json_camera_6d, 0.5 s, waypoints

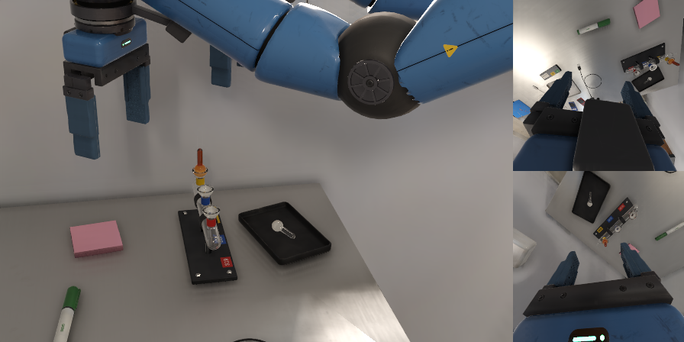R -34 -155 1021, -4 87 49, -40 43 -81, 77. L -167 -50 793, -3 87 48, 40 -43 81, 94. Camera 648, 3 -87 -48
{"right": {"position": [-0.034, -0.155, 1.021], "rotation": [0.915, 0.231, -0.332, -0.402, 0.435, -0.806], "gripper": 0.077}, "left": {"position": [-0.167, -0.050, 0.793], "rotation": [-0.918, -0.217, 0.333, 0.396, -0.434, 0.809], "gripper": 0.094}}

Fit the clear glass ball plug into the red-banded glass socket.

{"right": {"position": [0.013, -0.079, 1.048], "rotation": [0.855, 0.389, -0.342, -0.495, 0.419, -0.761], "gripper": 0.050}, "left": {"position": [-0.166, -0.050, 0.793], "rotation": [-0.918, -0.217, 0.333, 0.396, -0.434, 0.809], "gripper": 0.094}}
